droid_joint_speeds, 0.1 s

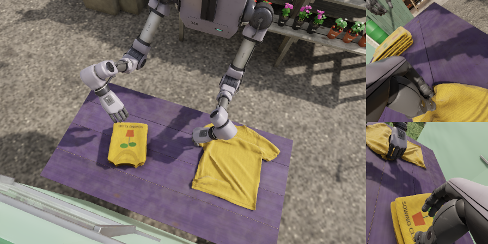R joints 38 16 98 53 -107 -37, 577 -255 159, 3 6 -100, 50 86 7, 36, tips 15 21 124, 23 73 125, 5 72 125, -13 73 122, -34 74 110. L joints 25 -6 94 33 -107 -64, 521 122 16, 1 -2 -100, -17 98 -2, 0, tips 14 -37 125, 21 -51 126, 5 -50 126, -11 -47 121, -28 -48 109. Torso joints 391. Base. Camera 945 167 1138, -39 -13 -91, -33 94 1

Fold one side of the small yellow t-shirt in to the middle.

[0.00, 0.00, 0.00, 0.00, 0.00, 0.00, 0.62, 0.000, 0.000, 0.000, 0.000, 0.000, 0.000, 0.000, 0.000, 0.000, 0.000, 0.000, 0.000, 0.000, 0.000, 0.000, -0.04, 0.04, 0.11, 0.09, 0.02, 0.01, 1.00, 0.000, 0.000, 0.000, 0.000, 0.000, 0.000, 0.000, 0.000, 0.000, 0.000, 0.000, 0.000, 0.000, 0.000, 0.000, 0.000, 0.000, 0.000, 0.00]
